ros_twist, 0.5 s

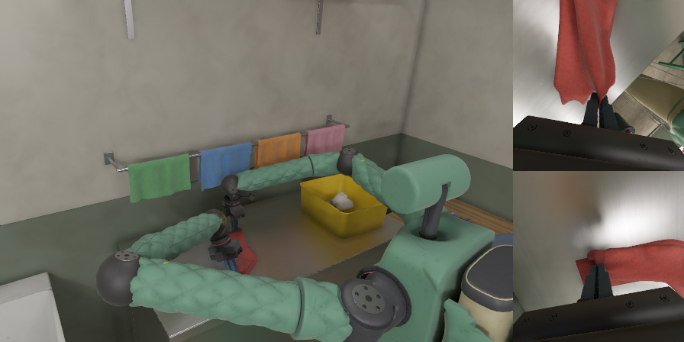R 878 18 55, -1 -7 -100, -99 13 0, 2. L 624 210 61, -34 -18 -93, -82 -43 38, 5. Base. Camera -270 881 948, 70 -59 -40, -64 -77 3

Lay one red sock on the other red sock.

right_twist: {linear: {x: 0.028, y: 0.040, z: -0.063}, angular: {x: 0.00, y: 0.00, z: 0.00}}
right_gripper: {position: 0.000}
left_twist: {linear: {x: 0.028, y: 0.043, z: -0.059}, angular: {x: -0.16, y: 0.28, z: -0.04}}
left_gripper: {position: 0.007}
cmd_vel: {linear: {x: 0.000, y: 0.000}, angular: {z: 0.000}}
